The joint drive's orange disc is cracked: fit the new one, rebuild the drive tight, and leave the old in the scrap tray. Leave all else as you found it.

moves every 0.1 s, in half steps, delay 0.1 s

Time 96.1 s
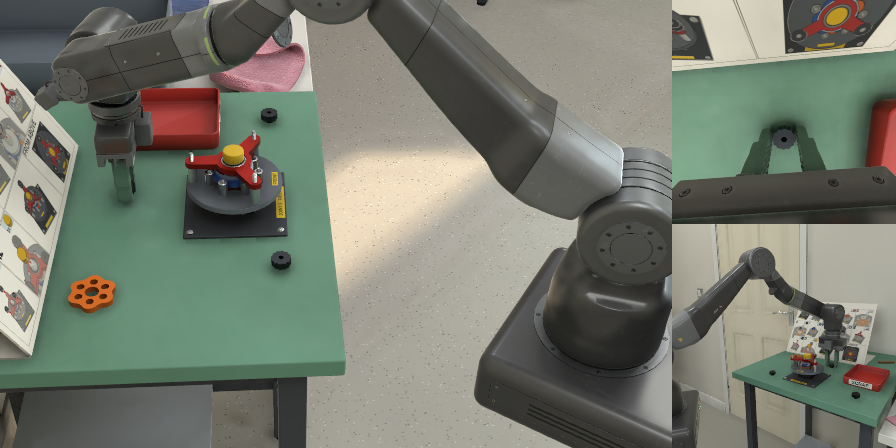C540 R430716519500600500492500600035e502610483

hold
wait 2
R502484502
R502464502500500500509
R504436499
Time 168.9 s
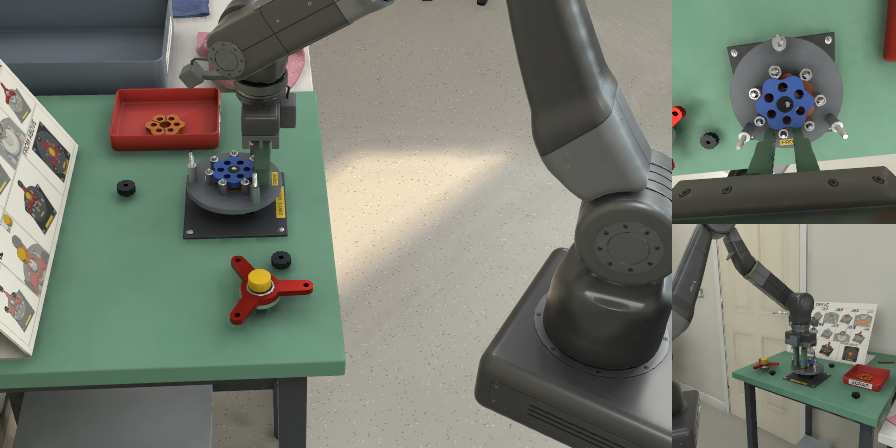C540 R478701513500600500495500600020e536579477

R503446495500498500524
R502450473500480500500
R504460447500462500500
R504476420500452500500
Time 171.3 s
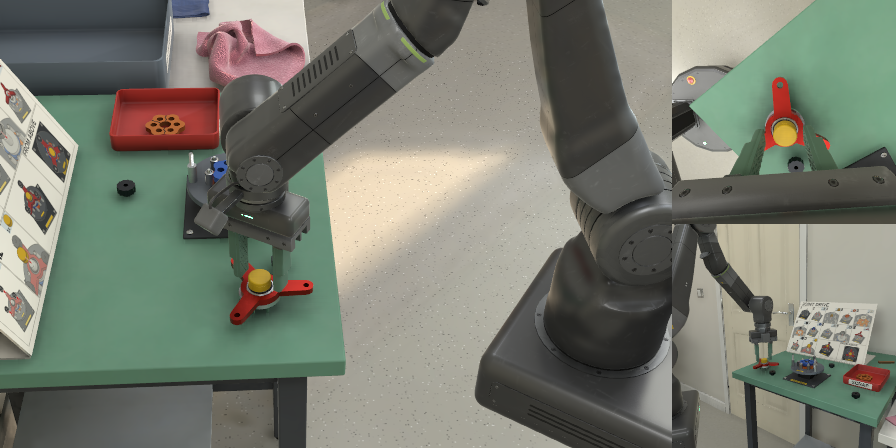C540 R481707466500600500410500544044e539576456

hold
R502498500500500500478
hold
hold
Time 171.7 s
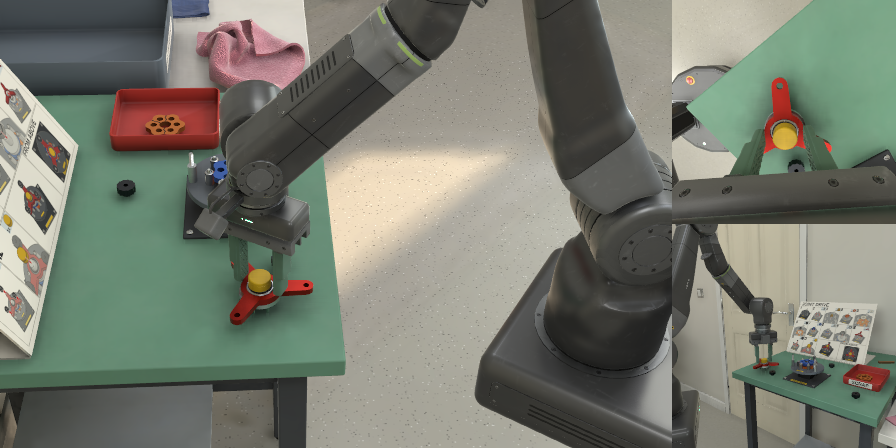C540 R481708466501600500410500544044e538577456

hold
hold
hold
R500498502498500502494
hold
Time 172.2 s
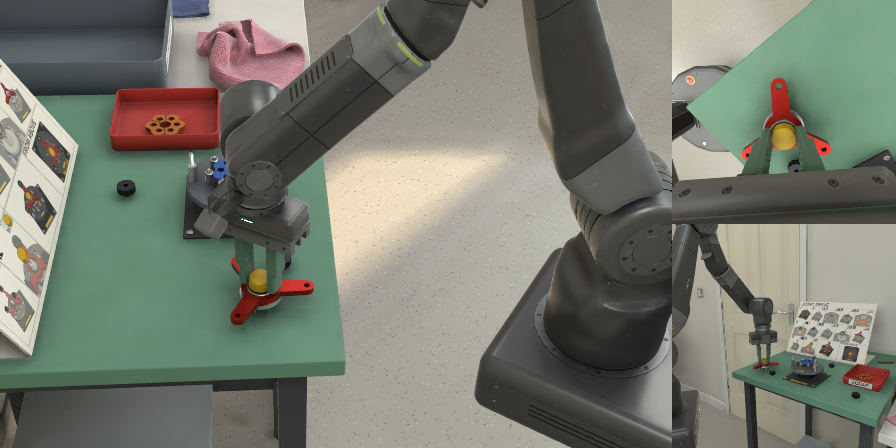C540 R481708466500600500410500544027e538577456

R502498502500500500500
hold
R502498500
R502496500
R502480500
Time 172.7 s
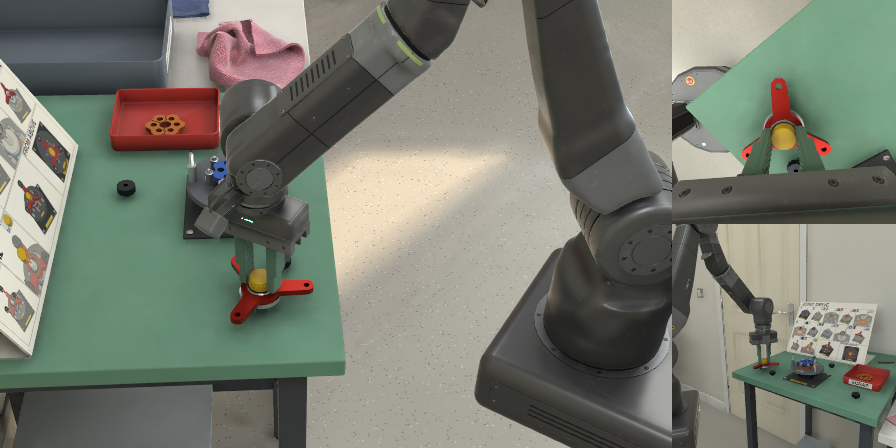C540 R481708466500600500410500544027e538577456

R502458502500502500500
R501430506500518500500
R498408512500536500500
R495404531500544500500
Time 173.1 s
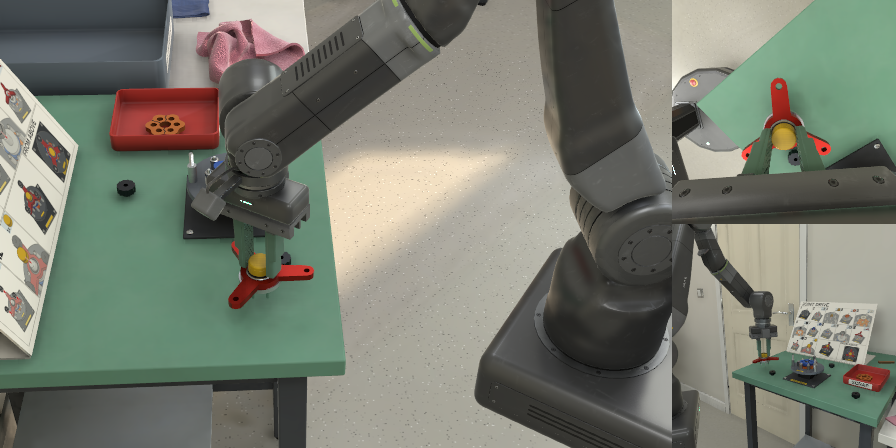C540 R480696466500600500415500553027e548572457

R490412554500546500500
R483436575500548500500
R479460592500548500500
R476482601500546500500
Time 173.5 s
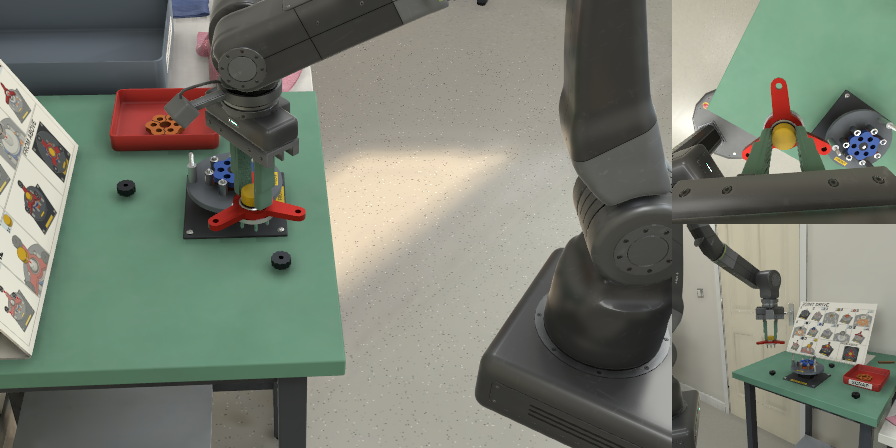C540 R478680477500600500436500576027e553570461

R475492605502546500500
R475498605502546500500
R476502601502546500500
R482516584500542502500
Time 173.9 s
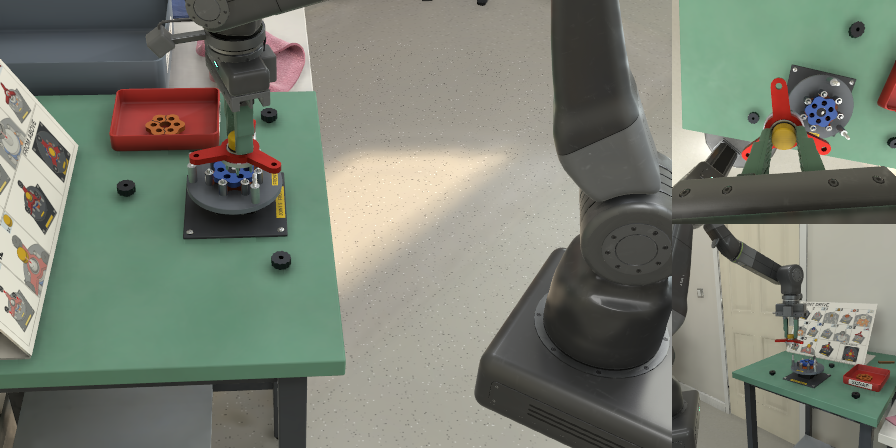C540 R472678500500600500467500594027e546573469

R486530559500534502500
R494536529502520500500
R499534508
R502528500
